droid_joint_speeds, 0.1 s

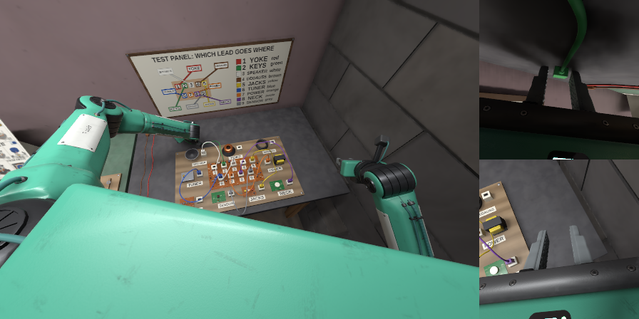R joints 0 35 -7 138 18 -86 -158, 499 -303 239, 70 0 -71, 10 -99 10, 30. L joints 72 38 -124 70 36 -71 -46, 665 500 15, 32 72 -61, -91 41 1, 30. Torso joints 781. Base. Camera 122 14 738, 52 11 -85, 20 -98 0

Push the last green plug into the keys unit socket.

[0.00, 0.00, 0.00, 0.00, 0.00, 0.00, 0.00, 0.73, 0.00, -0.01, 0.00, -0.01, -0.01, 0.00, 0.01, 1.00, 0.000, 0.000, 0.000, 0.00]
